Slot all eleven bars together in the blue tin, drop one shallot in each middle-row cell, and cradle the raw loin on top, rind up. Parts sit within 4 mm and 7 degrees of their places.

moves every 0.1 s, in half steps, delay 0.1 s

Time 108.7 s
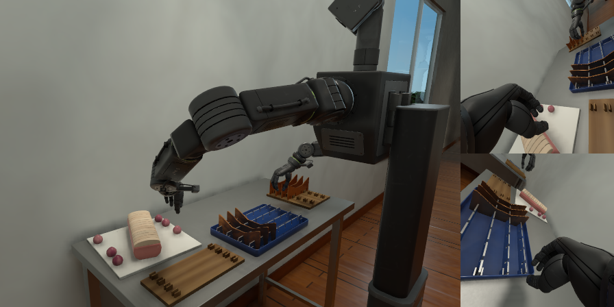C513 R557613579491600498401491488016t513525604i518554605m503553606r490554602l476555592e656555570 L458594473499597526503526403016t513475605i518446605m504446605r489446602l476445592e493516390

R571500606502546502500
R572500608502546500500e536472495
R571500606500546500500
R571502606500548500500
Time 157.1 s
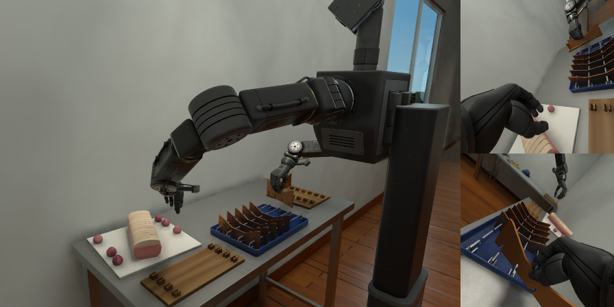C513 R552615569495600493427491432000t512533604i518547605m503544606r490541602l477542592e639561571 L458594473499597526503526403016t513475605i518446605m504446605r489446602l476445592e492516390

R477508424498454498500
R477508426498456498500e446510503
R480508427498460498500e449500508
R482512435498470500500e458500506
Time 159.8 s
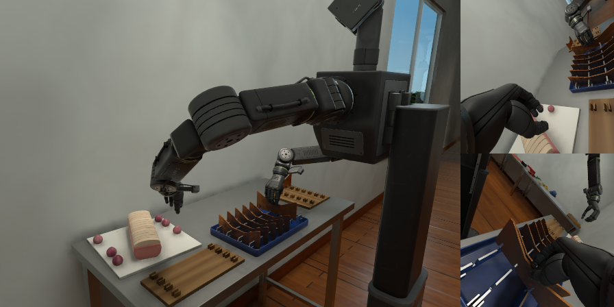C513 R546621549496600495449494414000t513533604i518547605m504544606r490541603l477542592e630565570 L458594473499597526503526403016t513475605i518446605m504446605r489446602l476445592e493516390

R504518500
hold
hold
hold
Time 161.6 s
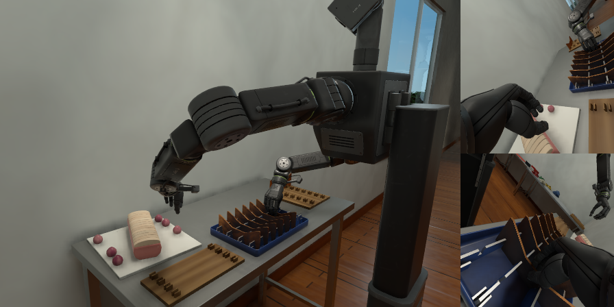C513 R546630549496600496453495412006t513530605i518550605m504547605r490544603l477545592e627567567 L458594473499597526503526403016t513475605i518446605m504446605r489446602l476445592e493516390

Ri500502500r500507499
Rr500506499l500506500
hold
hold
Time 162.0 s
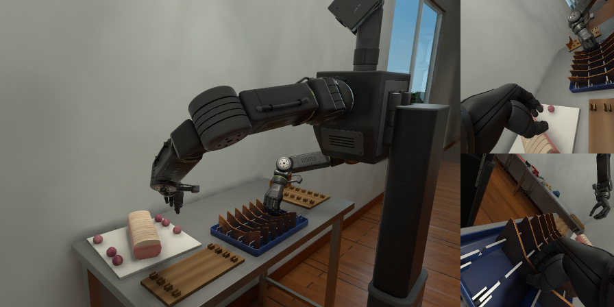C513 R546630549496600496453495412016t513525605i518554605m504554605r490553602l476555592e627567567 L458594473499597526503526403016t513475605i518446605m504446605r489446602l476445592e493516390

R505476506
R507456515500502500500
R511446537500506500500
R515452557500512500500
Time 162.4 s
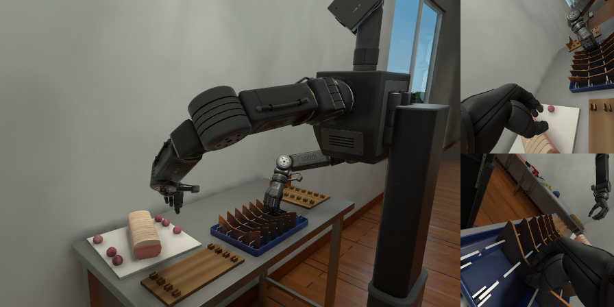C513 R546626550496600496452495412016t513525605i518553605m504554605r490554602l476555592e629565569 L458594473499597526503526403016t513475605i518446605m504446605r489446602l476445592e493516390

R518468573498524500500
R521482580498534502500
R521492584498542502500
R524496586500546502500
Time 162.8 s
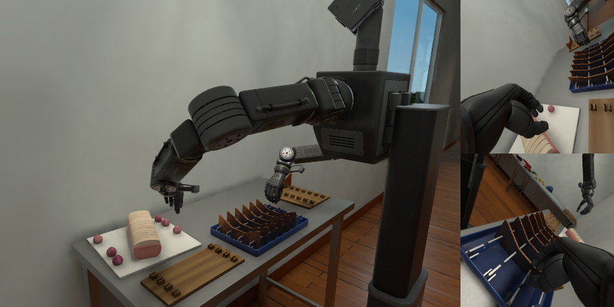C513 R549621563495600496440494420016t513525605i518553605m504554605r490554602l476555592e635562572 L458594473499597526503526403016t513475605i518446605m504446605r489446602l476445592e493516390

R524498586500548502500
R524498586500548502500
R521498584500548502500
R522498586500548502500
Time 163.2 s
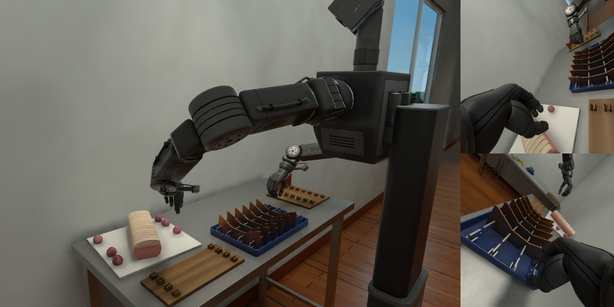C513 R552620578493600497420493440016t513525605i518553605m504554605r490554602l476555592e641559572 L458594473499597526503526403016t513475605i518446605m504446605r489446602l476445592e493516390

R522498586500548502500
R522498586500548502500
R521496584500548502500e515486507
R521498584500548502500
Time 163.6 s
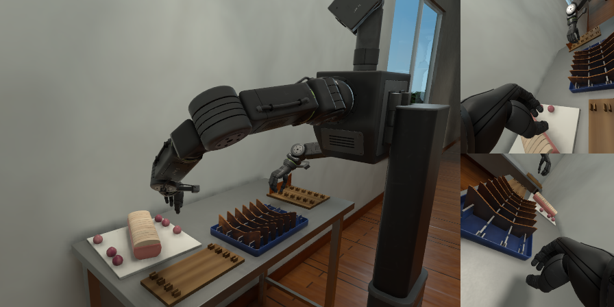C513 R555620593492600499407492465016t513525605i518553605m504554605r490554602l476555592e644557573 L458594473499597526503526403016t513475605i518446605m504446605r489446602l476445592e493516390

R521496584500548502500
R521498584498548502500
R521498584500548502500
R521498584500548500500
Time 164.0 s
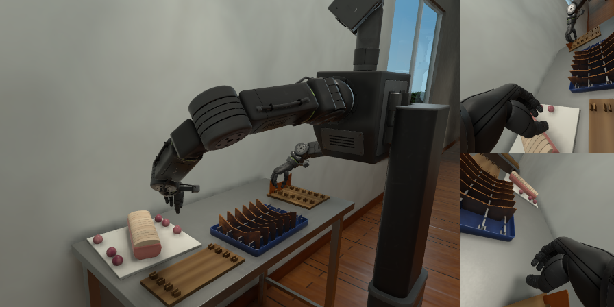C513 R559620607490600500401491494016t513525605i518553605m504554605r490554602l476555592e645556574 L458594473499597526503526403016t513475605i518446605m504446605r489446602l476445592e493516390

R521496584500548500500
R522496586500548502500
R522496586500548502500
R519496585500548502500
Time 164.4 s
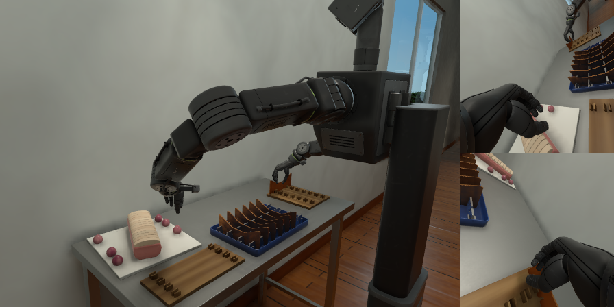C513 R562620622490599502403490522016t513525605i518553605m504554605r490554602l476555592e644555575 L458594473499597526503526403016t513475605i518446605m504446605r489446602l476445592e493516390

R519498585500546502500
R519500583500544500500
R518506573502536500500
R515510559502528500500
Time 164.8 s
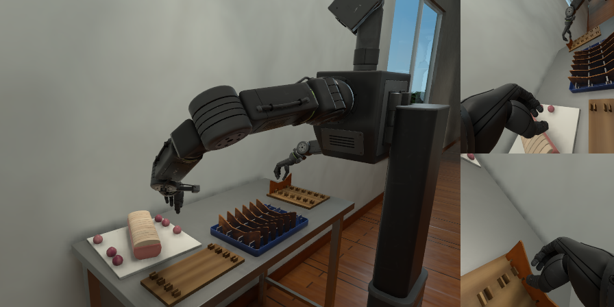C513 R565620637491599504412490547016t513525605i518553605m504554605r490554602l476555592e640555576 L458594473499597526503526403016t513475605i518446605m504446605r489446602l476445592e493516390

R509510535
hold
hold
hold
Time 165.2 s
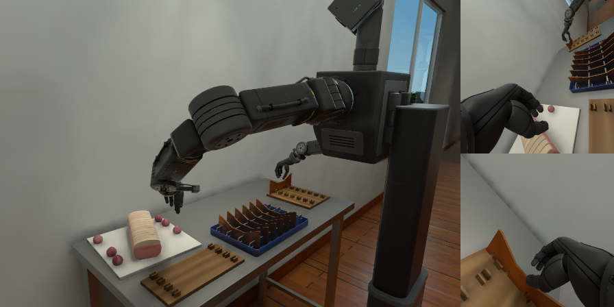C513 R567621644491599506417489555016t513525605i518553605m504554605r490554602l476555592e636556576 L458594473499597526503526403016t513475605i518446605m504446605r489446602l476445592e493516390

R502500498500500500500
hold
hold
hold
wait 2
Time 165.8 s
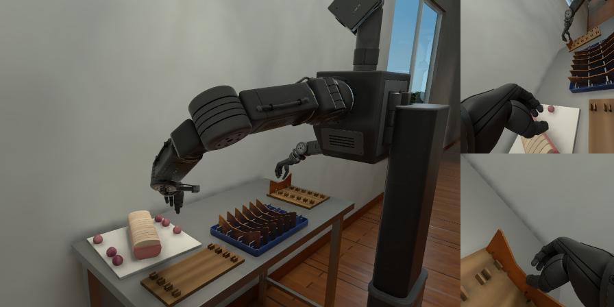C513 R567621643491599506417489555016t513525605i518553605m504554605r490554602l476555592e636556576 L458594473499597526503526403016t513475605i518446605m504446605r489446602l476445592e493516390

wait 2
R502514498
R500530498
R500540496
R500540498
R502528498
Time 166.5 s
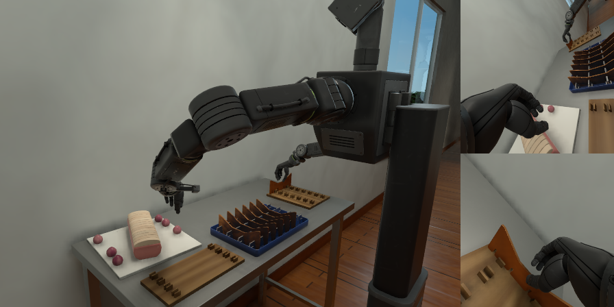C513 R566626643491599505417489555016t513525605i518553605m504554605r490554602l476555592e633558575 L458594473499597526503526403016t513475605i518446605m504446605r489446602l476445592e493516390

hold
hold
Rt500503500i500498500m500497500r500498500l500496500
Rt500506500i500496500m500495500r500496500l500494500
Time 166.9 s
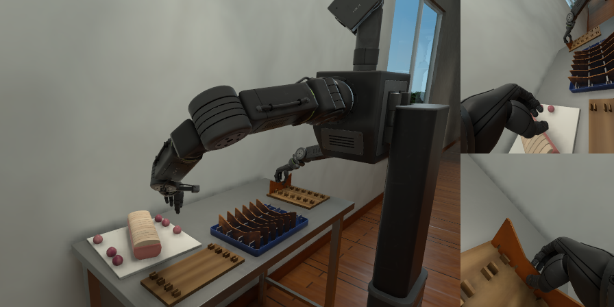C513 R566629643491599506417489555016t513525605i518553605m504554605r490554602l476555592e631559575 L458594473499597526503526403016t513475605i518446605m504446605r489446602l476445592e493516390

Ri500496500m500495500r500496500l500494500
Rt500505500i500496500m500495500r500496500l501494500
Rt500505500i500496500m500495500r500496500l501494500
Rt500505500i500496500m500495500r500496500
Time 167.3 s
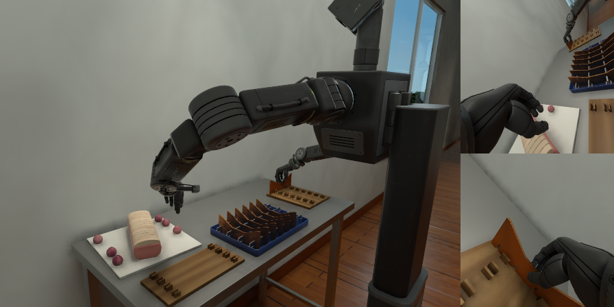C513 R566629643491599506417490555005t513531605i518549605m504548606r490550602l477548592e631559575 L458594473499597526503526403016t513475605i518446605m504446605r489446602l476445592e493516390

Rt500505500i500495500m500495500r500496500
Rt500503498i500499499m500499499r500494500l500498499
Rt500508496i499497498m500499498
Rt501512495i499495498m500498498r500496500
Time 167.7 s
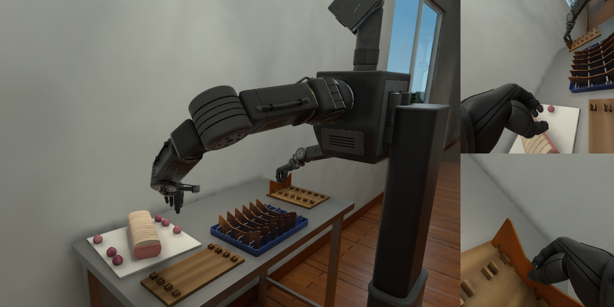C513 R566629643491599506417490555001t513532605i518547606m504545606r490544602l477544592e631559575 L458594473499597526503526403016t513475605i518446605m504446605r489446602l476445592e493516390

R502494500t501511496
R502478500i500495498r500498499
R502456498t500509497r500497499
R502426498
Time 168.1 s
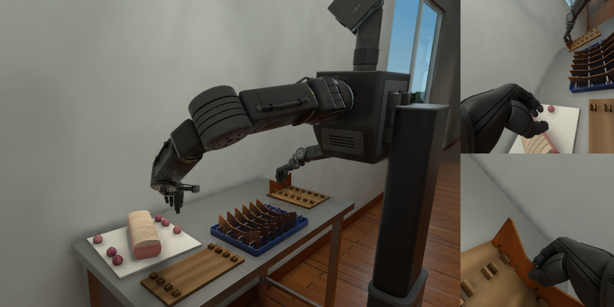C513 R566627643491599506417490555000t513534604i518547605m504545605r489543602l477543591e633558575 L458594473499597526503526403016t513475605i518446605m504446605r489446602l476445592e493516390

R502408498e548460520
R502408500
R502422498
R502450498
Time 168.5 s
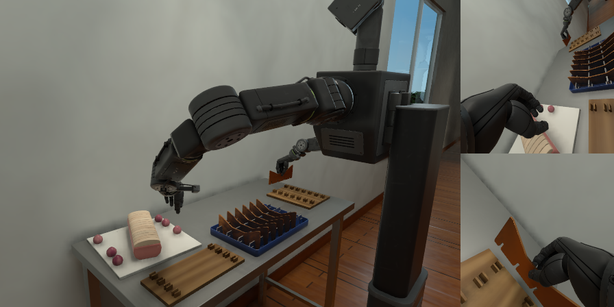C513 R566613643491599506417490555000t513533604i518547605m504545605r489541602l477543591e641552578 L458594473499597526503526403016t513475605i518446605m504446605r489446602l476445592e493516390

hold
hold
hold
hold
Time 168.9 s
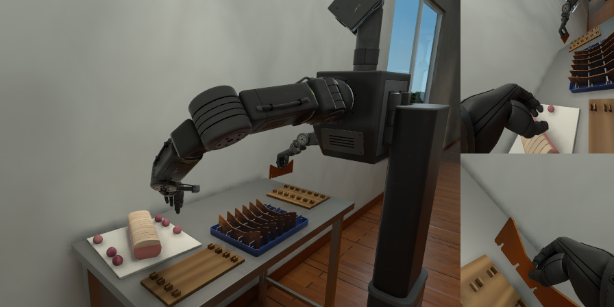C513 R566609643491599506417490555000t513533604i518547605m504545605r489541602l477543591e642550579 L458594473499597526503526403016t513475605i518446605m504446605r489446602l476445592e493516390

R498500476500496500500
R496502454500488500500
R492504432500478500500
R491506424500468500500
R491506418500460500500
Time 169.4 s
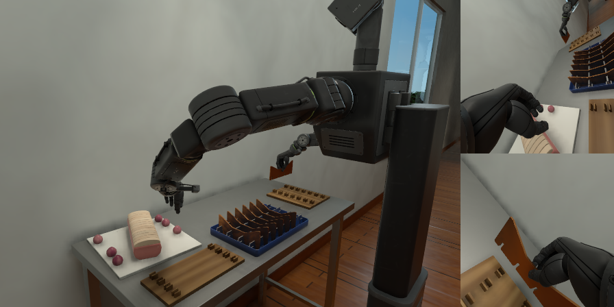C513 R565610636491599505413490548000t513533604i518547605m504545605r489541602l477543591e646550577 L458594473499597526503526403016t513475605i518446605m504446605r489446602l476445592e493516390

R491506418500454500500
R491506418500450500500
R489506421500450500500
R489506419500450500500
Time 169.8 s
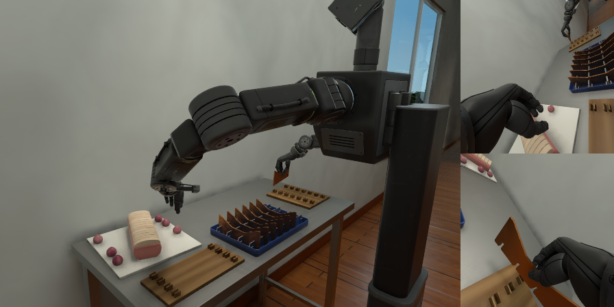C513 R563611622490599503403490523000t513533604i518547605m504545605r489541602l477543591e650550576 L458594473499597526503526403016t513475605i518446605m504446605r489446602l476445592e493516390

R489506419500450498500
R489506419500450498500
R489506419498450498500
R491506418498450500500
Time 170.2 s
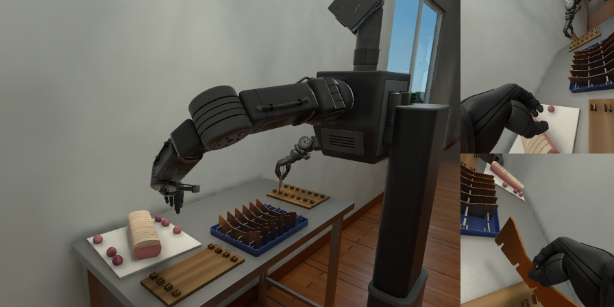C513 R561612608491600501401491495000t513533604i518547605m504545605r489541602l477543591e650551575 L458594473499597526503526403016t513475605i518446605m504446605r489446602l476445592e493516390

R491506418498450500500t499509497m500499499r501498499
R491506420500452500500
R489506421500452500500
R489506421500452500500
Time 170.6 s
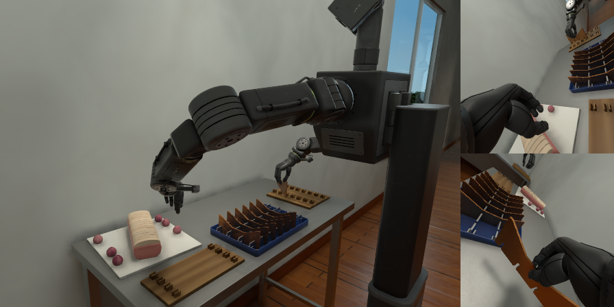C513 R559614594491600498406491466000t513533604i518547605m504545605r490541602l477543591e648553575 L458594473499597526503526403016t513475605i518446605m504446605r489446602l476445592e493516390

R489506419500450498500
R489506419500450498500
R489506421500450498500
R489506421500452500500
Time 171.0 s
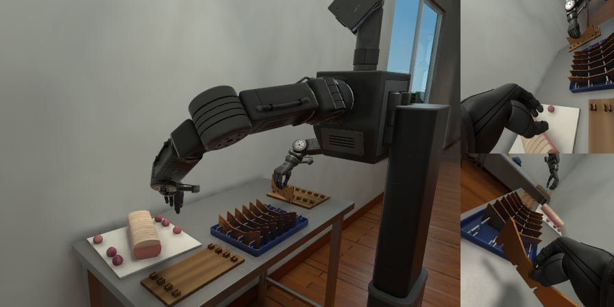C513 R557615581493600496420492440000t513533604i518547605m504545605r490541602l477543591e644556574 L458594473499597526503526403016t513475605i518446605m504446605r489446602l476445592e493516390

R491508420500452500500
R491508418500454500500
R489510421500458500500
R490512429500468500500
